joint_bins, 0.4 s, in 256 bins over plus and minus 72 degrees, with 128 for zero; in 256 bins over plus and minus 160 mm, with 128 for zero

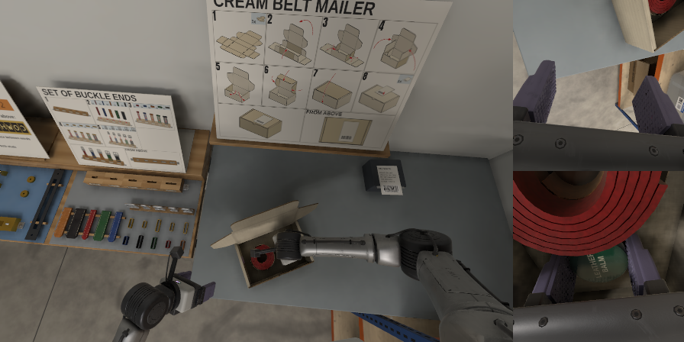R joints 23 31 -87 102 26 -73 -23, 240 -105 18, 0 0 -100, 98 21 0, 53. L joints -36 26 -14 134 34 -75 2, 176 166 159, 10 -46 -88, -41 -83 39, 80. Torso joints 584. Base. Head -8 69. Camera 215 -8 887, 36 -5 -93, -14 -99 0

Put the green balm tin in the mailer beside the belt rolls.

128 128 128 127 128 128 128 178 128 128 128 128 128 128 128 217 128 128 128 128 128 128
